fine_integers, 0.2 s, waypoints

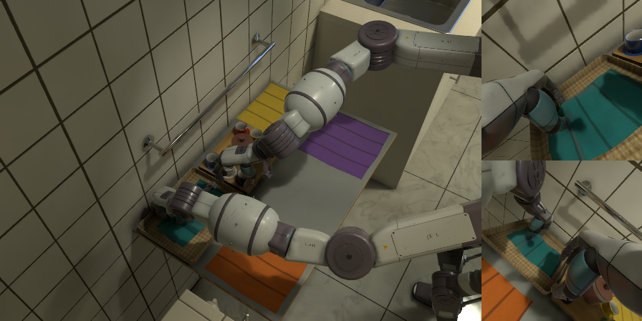R 853 205 124, 7 0 -100, 100 0 7, 62, tips 21 17 153, 30 99 154, 5 100 154. L 1015 338 26, 1 0 -100, -94 33 -1, 33, tips 22 -31 153, 30 -85 154, 6 -85 154. Base. Camera 507 987 1278, 24 -58 -78, -94 -35 -2
85253,20450,12382,21871,21872,754,6197,2142,1710,15288,3029,9935,15407,538,9960,15430,101544,33768,2562,-18075,25563,-138,3336,2166,-3128,15289,2959,-8496,15440,589,-8511,15435,0,0,0

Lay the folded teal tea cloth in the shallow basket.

85336,20438,12285,21882,21895,700,6136,2149,1683,15288,3025,9957,15408,542,9974,15430,101801,33651,2562,-17966,25545,-261,1571,2176,-4034,15343,2956,-7627,15441,592,-7422,15440,-3,-5,1
